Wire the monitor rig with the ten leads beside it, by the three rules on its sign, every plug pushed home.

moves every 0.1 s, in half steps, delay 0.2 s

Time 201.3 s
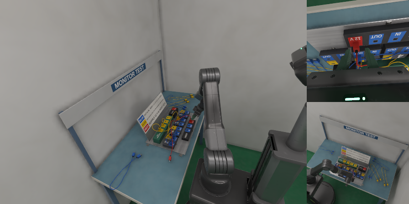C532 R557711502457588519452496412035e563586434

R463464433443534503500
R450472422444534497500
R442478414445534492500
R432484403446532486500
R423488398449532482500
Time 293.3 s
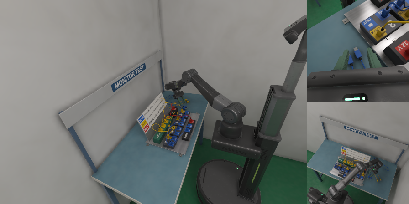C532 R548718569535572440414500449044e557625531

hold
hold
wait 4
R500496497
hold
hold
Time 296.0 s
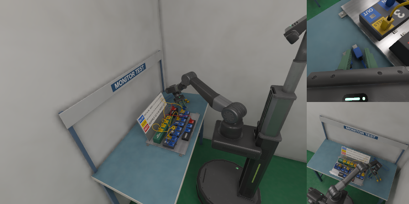C532 R549727567536572441414502450032e556630532

hold
hold
hold
R500490497502500503500
R500460500505500504500
R496414505510500508500
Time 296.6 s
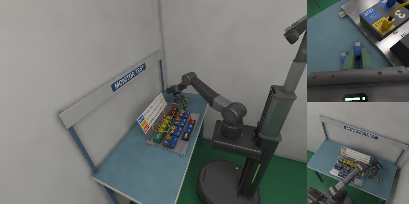C532 R550728567536572440414501450017e556630533

R494384512514500512500
R489372522516498526500
R481374533518496539500
R476380542519492551500
R473390548522490555500
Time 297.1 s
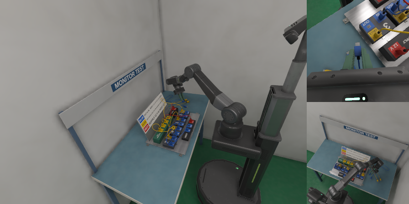C532 R547703571524582449415493448017e562611526

R469400554524488559500
R467406557526486558500
R467412560529482555500
R467414560532482553500
R468414562536482551500
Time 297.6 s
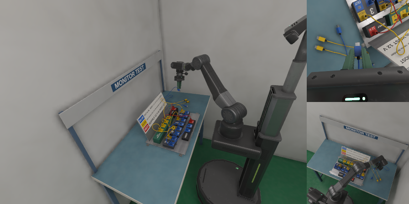C532 R539676585483593468432466435017e575593519

R468416562537482550500
R469414561539482548500
R471412560542482546500
R472408557544482542500
R474404553546484541500
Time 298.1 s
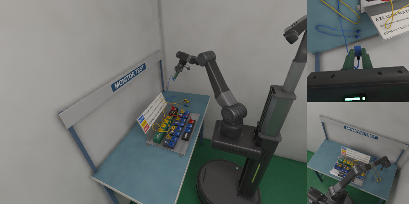C532 R531656601449585490459465415017e584587517

R476398549549486541500
R478394545551488538500
R480388538551490535500
R484384533550494533500
R490392524547496528500
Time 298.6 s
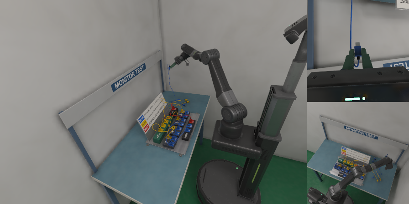C532 R524627616419557514482499402017e590584516

R493406515541498523500
R496420508532498517500
R499434506525500514500
R500452503520500511500
R499464498515500507500
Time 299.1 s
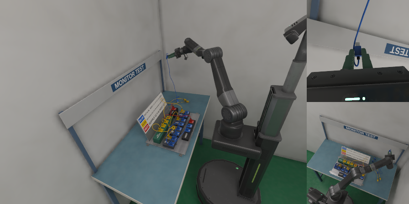C532 R521602622409531528482531407017e594581513

R500466497511500505500
R500470497509500506500
R500476497508500504500
R500484497505500504500
hold
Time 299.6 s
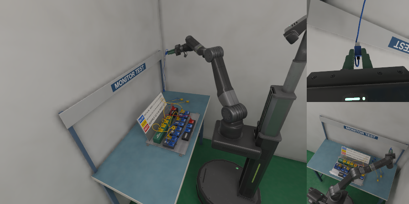C532 R521593623407522531480540411017e595580512

R502496496
hold
hold
hold
hold
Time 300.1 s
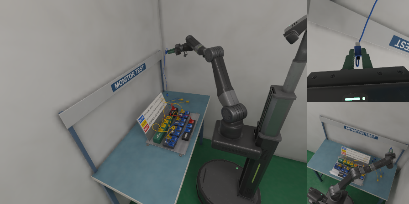C532 R521592623407521531479542411017e595579512

R501514492
R504534485498502501500
R511564470494504502500
R518588453490504502500
R526596433488506501500
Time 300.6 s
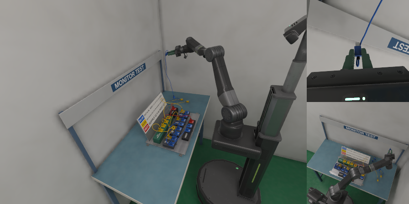C532 R521597621407520532478540411017e596578510

R533594418490508500500
R536586406490510500500
R540580401489510498500
R542574397490510497500
R544572396492510496500
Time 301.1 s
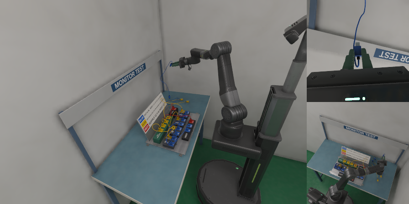C532 R529622602410522537471531410017e601570498

R546570394493512493500
R546570394493512493500
R546570394493512493500
R548572398491514491500
R547576401490514490500
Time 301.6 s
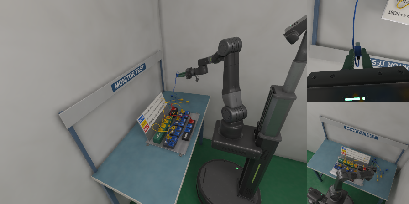C532 R541641574416529545462527412017e606562480

R546580402491514487500
R543588408490514485500
R539596414486512483500
R531610429482508481500
R520622445479506481500
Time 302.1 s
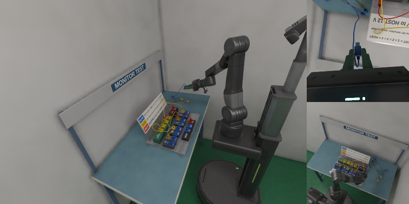C532 R554663549426542553453524415017e610559468

R503630469471502484500
R489630488468496489500
R484612499466494490500
R486590498467494491500
R489572498479498495500
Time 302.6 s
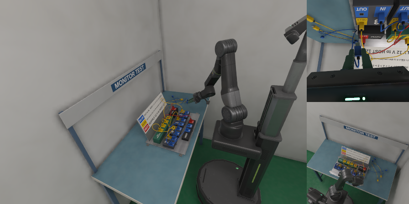C532 R556696539434563541454510412017e604565489

R493564500
R496546501499500498500
R499528498
R500514497
R500508497
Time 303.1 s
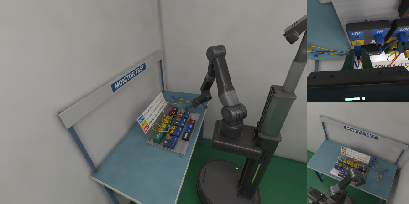C532 R553712540436570531456500410017e598577509

R499504498
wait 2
R500498497
hold
R500500497
R500504497
R500508497
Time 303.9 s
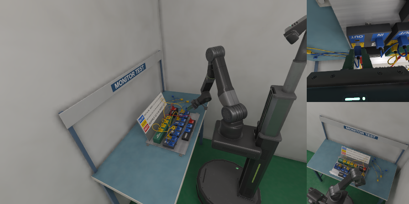C532 R553714540436570531456500410017e597579512

R502510499
R500512500
R499512498
R500508497
hold
